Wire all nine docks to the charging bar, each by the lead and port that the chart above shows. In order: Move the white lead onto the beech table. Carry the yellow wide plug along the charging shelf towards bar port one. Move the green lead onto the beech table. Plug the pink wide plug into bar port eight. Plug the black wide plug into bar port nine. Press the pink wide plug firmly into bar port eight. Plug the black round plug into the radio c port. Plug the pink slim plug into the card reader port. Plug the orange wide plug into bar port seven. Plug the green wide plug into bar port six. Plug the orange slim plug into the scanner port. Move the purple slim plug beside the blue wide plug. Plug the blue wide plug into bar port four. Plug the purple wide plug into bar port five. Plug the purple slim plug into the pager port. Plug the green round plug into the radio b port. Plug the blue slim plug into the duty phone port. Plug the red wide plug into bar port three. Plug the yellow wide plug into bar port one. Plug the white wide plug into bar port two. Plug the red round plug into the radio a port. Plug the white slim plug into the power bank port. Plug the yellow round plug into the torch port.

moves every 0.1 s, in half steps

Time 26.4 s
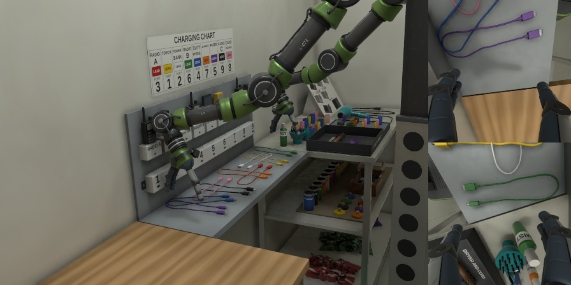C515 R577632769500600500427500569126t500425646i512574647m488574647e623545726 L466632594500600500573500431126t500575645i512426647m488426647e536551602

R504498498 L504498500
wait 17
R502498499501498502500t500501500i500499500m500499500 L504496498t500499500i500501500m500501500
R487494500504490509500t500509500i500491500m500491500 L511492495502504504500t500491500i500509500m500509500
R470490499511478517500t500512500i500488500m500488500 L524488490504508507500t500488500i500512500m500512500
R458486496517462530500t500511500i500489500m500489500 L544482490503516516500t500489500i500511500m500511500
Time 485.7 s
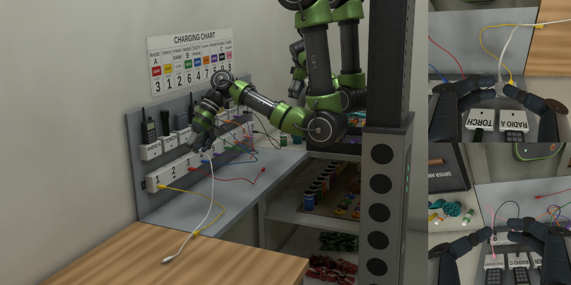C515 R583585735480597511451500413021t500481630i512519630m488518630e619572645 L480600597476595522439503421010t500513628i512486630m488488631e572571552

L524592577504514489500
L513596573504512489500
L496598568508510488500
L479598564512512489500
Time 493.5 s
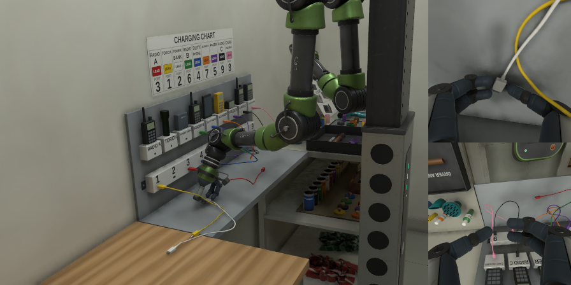C515 R583585735480597511451500413021t500481630i512519630m488518630e619572645 L483654624490597523439513422022t500520630i512481631m488482630e555573565

L502494500
L502490498
L504484497496504503500
L504482497493510504500
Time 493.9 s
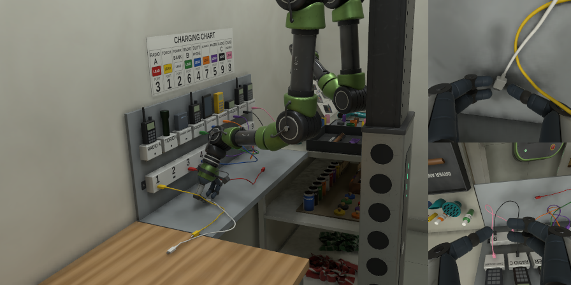C515 R583585735480597511451500413021t500481630i512519630m488518630e619572645 L483653624490597523439512422022t500520630i512481631m488482630e556573564

L505484497489516504500
L505488497487520505500
L505492497487522505500
L505494497489520504500
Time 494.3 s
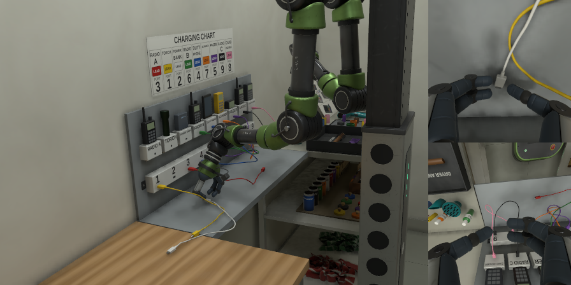C515 R583585735480597511451500413021t500481630i512519630m488518630e619572645 L484650624489598516429504429022t500520630i512481631m488482630e556573564

L504496497493514504500
hold
L502498498498502500500
hold
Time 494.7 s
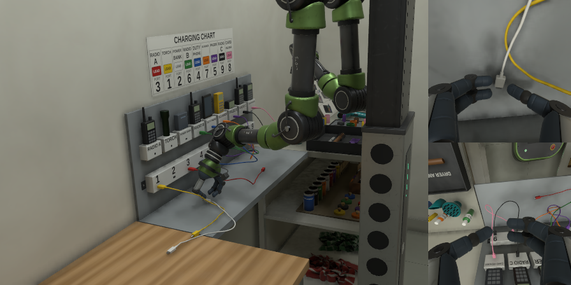C515 R583585735480597511451500413021t500481630i512519630m488518630e619572645 L484650623489598514426501433022t500520630i512481631m488482630e557573564

hold
L500500500497508496500
L500498500492516493500
L500498500490522490500
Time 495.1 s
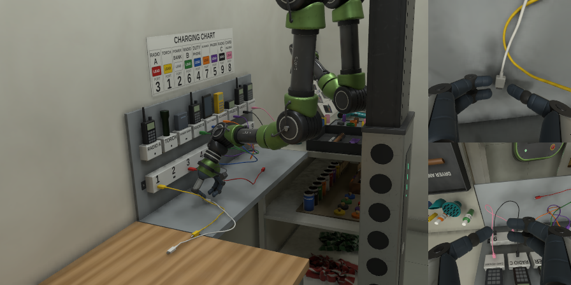C515 R583585735480597511451500413021t500481630i512519630m488518630e619572645 L484650624491599513424502435022t500520630i512481631m488482630e556573564

L502498498489524488500
L502498498489524488500
L502500500489524488500
L502510500
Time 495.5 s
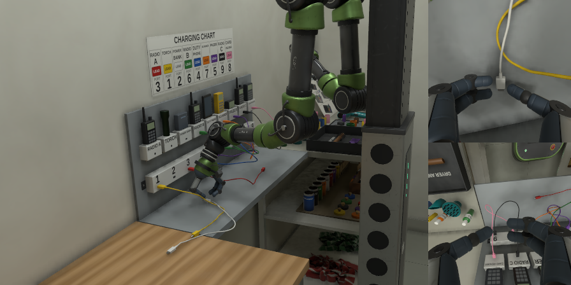C515 R583585735480597511451500413021t500481630i512519630m488518630e619572645 L484650624501600506415504448022t500520630i512481631m488482630e554572566

L502522500
L502526498
L502524498
L500516498
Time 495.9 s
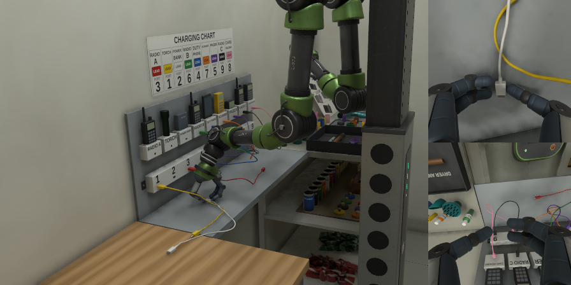C515 R583585735480597511451500413021t500481630i512519630m488518630e619572645 L484654623502600505414504449022t500520630i512481631m488482630e553572567

hold
hold
hold
Lt500495500i500504500m500504500
Li500505500m500505500
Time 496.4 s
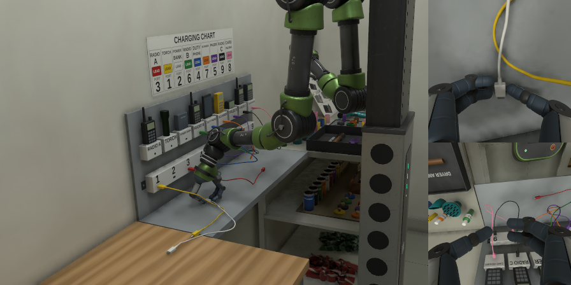C515 R583585735480597511451500413021t500481630i512519630m488518630e619572645 L484655623502600505414504449020t500519630i512482631m488482630e553572568

Lt500495500i500505500m500505500
Lt500495500i500505500m500505500
L502498500t500500499i500505500m500499500
Lt500497498i500502499m500502499
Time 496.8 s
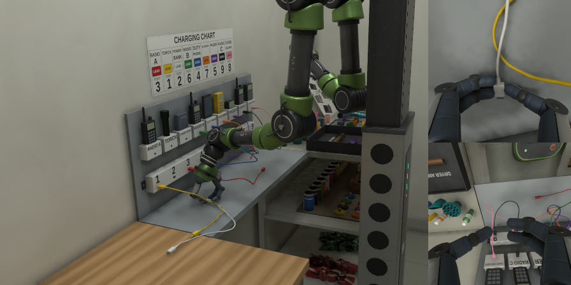C515 R583585735480597511451500413021t500481630i512519630m488518630e619572645 L484655623502600505414504449012t500516630i512487631m488485631e553572568

Lt500493495i500504497m500505497
Lt500490494i500505496m500508496
Lt500493496i500504497m500506497
Lt500493496i500505497
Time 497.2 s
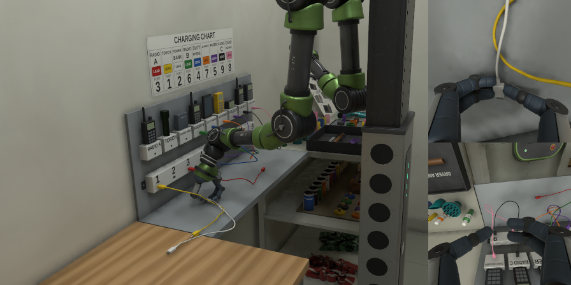C515 R583585735480597511451500413021t500481630i512519630m488518630e619572645 L484655624502600505414504449010t500513628i512487630m488486631e553572568

Lm500507497
hold
Lt500493496i500506497
hold
Lt500492496
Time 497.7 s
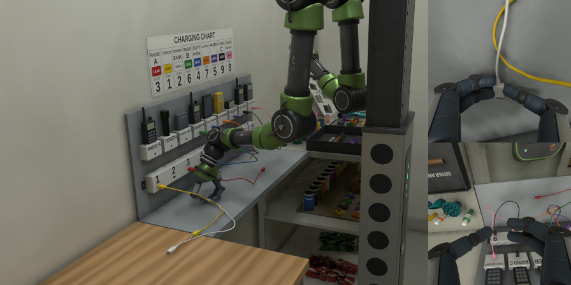C515 R583585735480597511451500413021t500481630i512519630m488518630e619572645 L484655624502600505414504449010t500513628i512487630m488486631e553572568

hold
Lm500508496
hold
L502498498t500492496i500507497
L502492498
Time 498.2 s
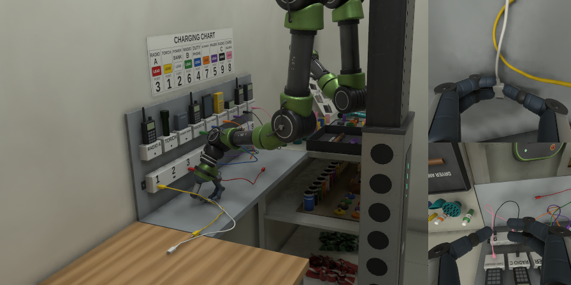C515 R583585735480597511451500413021t500481630i512519630m488518630e619572645 L484655624502600505414504449009t500513628i512487630m488486631e553572568

L499480496t500491495
L493464495i500507496m500509496
L486448493502496502500
L475432489513482503500
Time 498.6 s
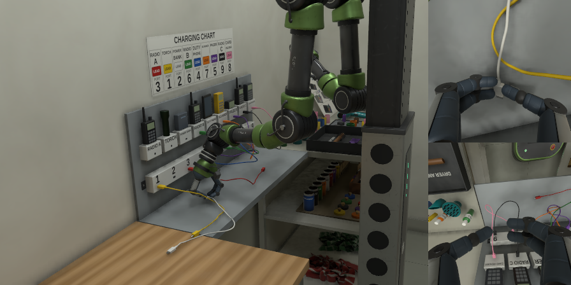C515 R583585735480597511451500413021t500481630i512519630m488518630e619572645 L483650623501600505414504449007t500511627i512489630m488486631e554572567

L464424483526466505500
L449426482536452507500t500495498i500504498m500507496
L441436484540448508500
L439454490532458508500
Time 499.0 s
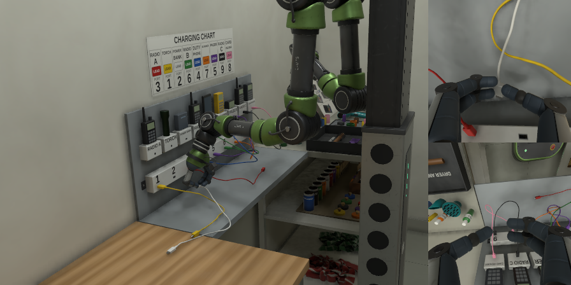C515 R583585735480597511451500413021t500481630i512519630m488518630e619572645 L477639621496598520425510434007t500511627i512489630m488486631e556573564

L442472498521472504500
L452486504511486502500
L464494505
hold
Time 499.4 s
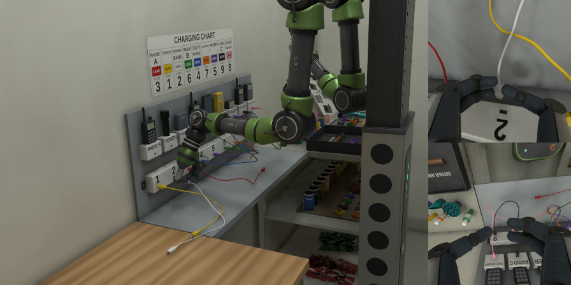C515 R583585735480597511451500413021t500481630i512519630m488518630e619572645 L466634621490594531437518425007t500511627i512489629m488486632e552572566

L494498499
hold
hold
hold
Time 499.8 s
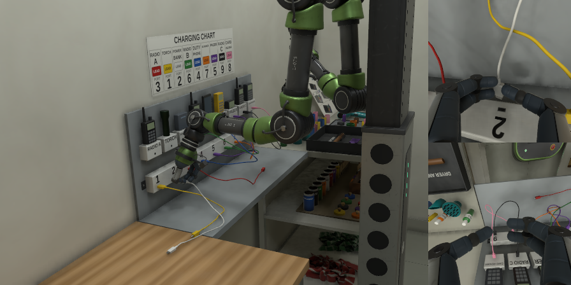C515 R583585735480597511451500413021t500481630i512519630m488518630e619572645 L465634622490594531437518424007t500511627i512489629m488486632e552572566

L492492502511496492500
L482486504521492483500
L477480505526490478500
L478482505524492479500
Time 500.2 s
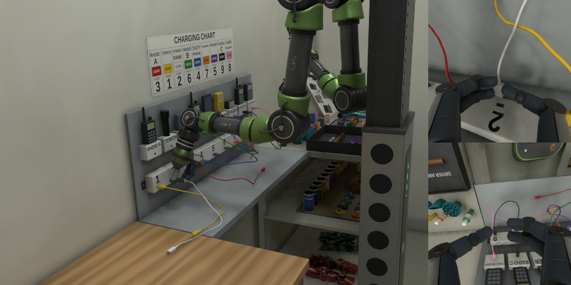C515 R583585735480597511451500413021t500481630i512519630m488518630e619572645 L463632622495592539442529424007t500511627i512489629m488486632e549572567

L482486504
L491494504507498492500
L495498503
L496500503
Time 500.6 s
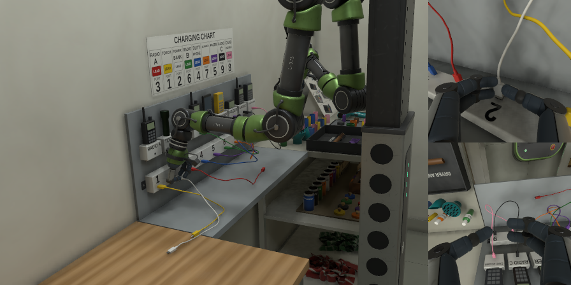C515 R583585735480597511451500413021t500481630i512519630m488518630e619572645 L461631623500589545445538425007t500511627i512489629m488486632e545571569

Lt500494497i500505498m500508496
Lt500493496i500506497m500509495
Lt500492496m500510495
Lt500492495
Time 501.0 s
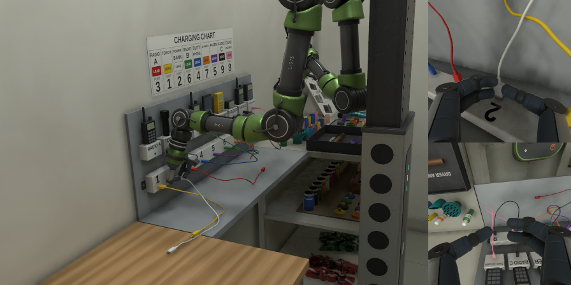C515 R583585735480597511451500413021t500481630i512519630m488518630e619572645 L461631623500589545445538425007t500511627i512489630m488486632e545571569

Lm500510494
Lt500490494i500508496m500511493
Lm500512493
L500496500
L498496500498500502500t500489494
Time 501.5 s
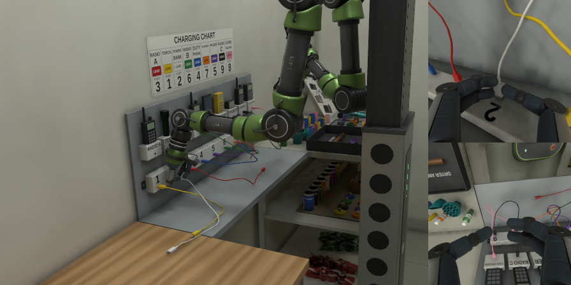C515 R583585735480597511451500413021t500481630i512519630m488518630e619572645 L461631623500589545445538425007t500511627i512489630m488486632e545571569

L496496501
L495496503502500502500
L493496504506500499500
L491496504
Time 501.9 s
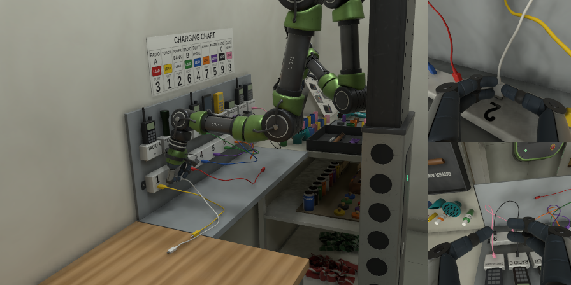C515 R583585735480597511451500413021t500481630i512519630m488518630e619572645 L460631623501589546445539426007t500511627i512489630m488485632e545571569

L491496506500500502500
L491496506
hold
hold
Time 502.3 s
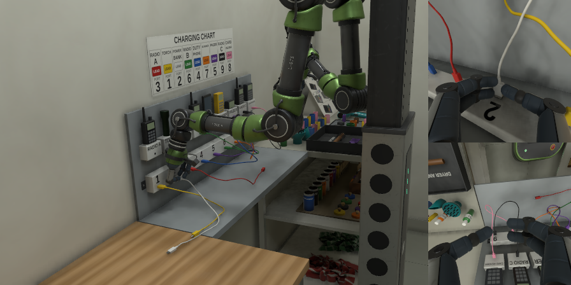C515 R583585735480597511451500413021t500481630i512519630m488518630e619572645 L460631623500589546445538426006t500511627i512489630m488485632e545571569

L493496504503500493500t500489493i500509495m500513492
L494494501504498489500
L495494503498500492500i500510495m500514492
L495494503492500500500
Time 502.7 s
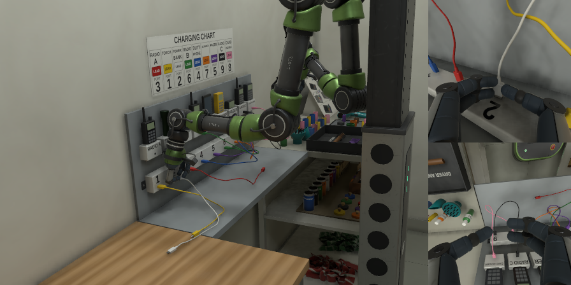C515 R583585735480597511451500413021t500481630i512519630m488518630e619572645 L460631624505589546447541426006t500511627i512489630m488485632e543571570

L495496503496500499500
L493496504504500497500
L491496504
L489496506500500502500
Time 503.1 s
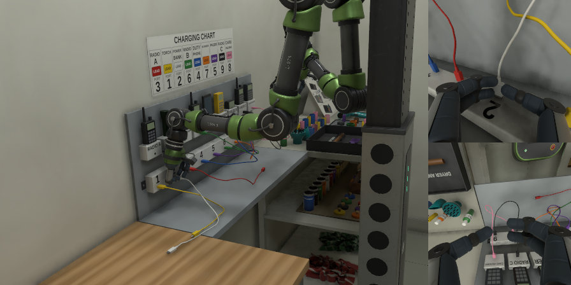C515 R583585735480597511451500413021t500481630i512519630m488518630e619572645 L460631624506589546448542426006t500511627i512489630m488486632e542571570

hold
hold
hold
L489496506495500505500t500487491i500511493m500516490
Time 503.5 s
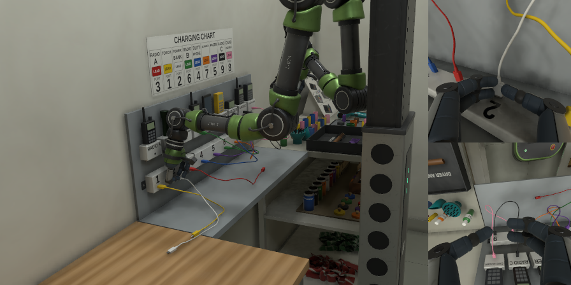C515 R584585735480597511451500413021t500481630i512519630m488518630e619572645 L460631624505589545448541425006t500511627i512489630m488486632e541571570

L487496507493500506500t500485490i500512493m500517489
L487496507500500502500t500485489i500513492m500518488
L485498507509498496500
L484498510506498499500
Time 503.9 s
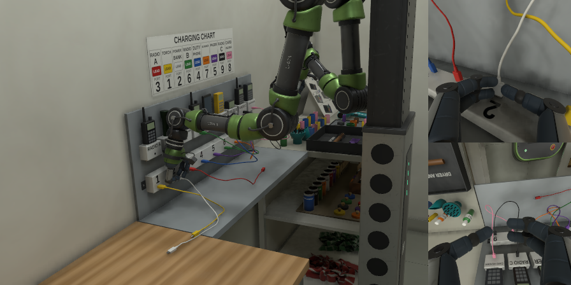C515 R584585735480597511451500413021t500481630i512519630m488518630e619572645 L460631624505590544448540425006t500511627i512489630m488485632e541570571

L482496510498500502500
hold
L487496507500500502500
hold
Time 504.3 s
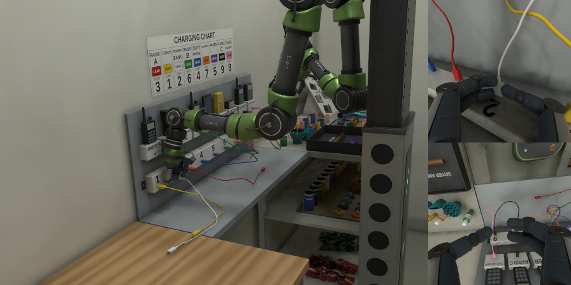C515 R584585735480597511451500413021t500481630i512519630m488518630e619572645 L459631624505590544448540425006t500511627i512489630m488485632e540570571

hold
hold
L493498504
L498498500
L502498500
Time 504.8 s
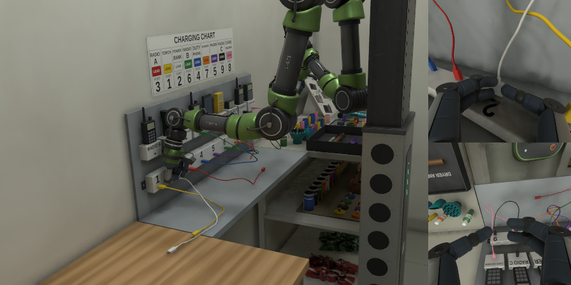C515 R584585735480597511451500413021t500481630i512519630m488518630e619572645 L459631624505589545448540425006t500511627i512489630m488486632e540570571

L504498497
hold
L504498497
hold
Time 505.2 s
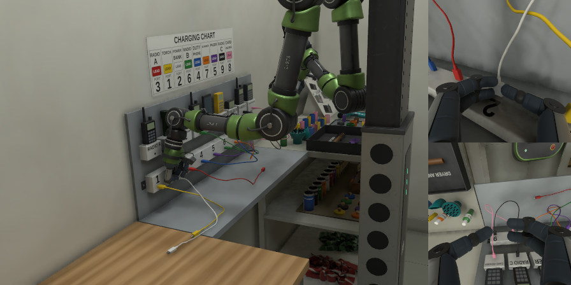C515 R583585735480597511451500413021t500481630i512519630m488518630e619572645 L459631624505589545448540425006t500511627i512489630m488486632e541571571

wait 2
L502500500t500492495i500507496m500510494
L500500500t500501500i500501500m500501500
Lt500502500i500499500m500498500
Lt500503500i500497500m500497500
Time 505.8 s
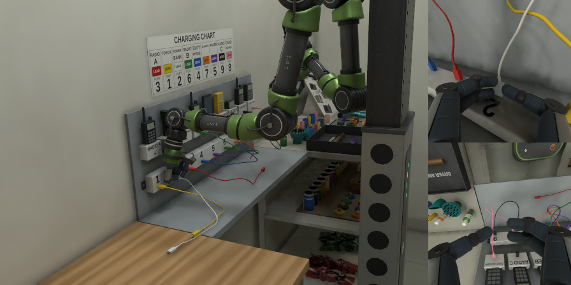C515 R583585735480597511451500413021t500481630i512519630m488518630e619572645 L459631624505589545448540425008t500512627i512489630m488485632e541570571

L502498498500500502500t500504500i500495500m500495500
L504496497503500504500t500505501i500494501
L505492495504500507500t500505502i500495501m500498499
L506486491506500509500
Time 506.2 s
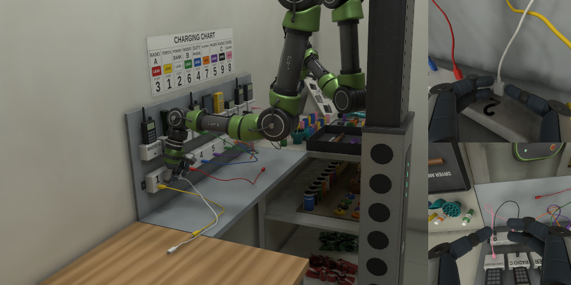C515 R583585735480597511451500413021t500481630i512519630m488518630e619572645 L459630624503589546447540425018t500517628i512483630m488481632e542571570

L509478484507500513500t500502501
L514472477510500516500m500500499
L517470474510500520500t500501500
L519472474510500520500
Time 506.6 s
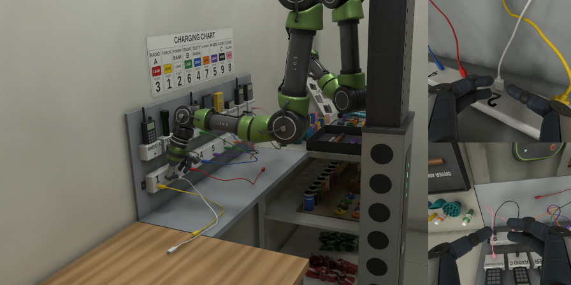C515 R583585735480597511451500413021t500481630i512519630m488518630e619572645 L461626620494586550443538428020t500519629i512482630m488481631e550572566

L515482483507500515500
L508490490
hold
hold
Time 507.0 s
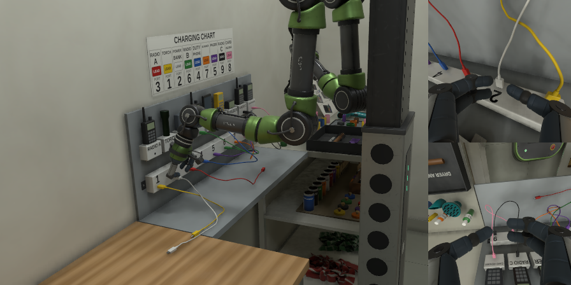C515 R583585735480597511451500413021t500481630i512519630m488518630e619572645 L462624619490585552441537429021t500519629i512482630m488481631e555573563

hold
L511492496
L527482490
L550468485
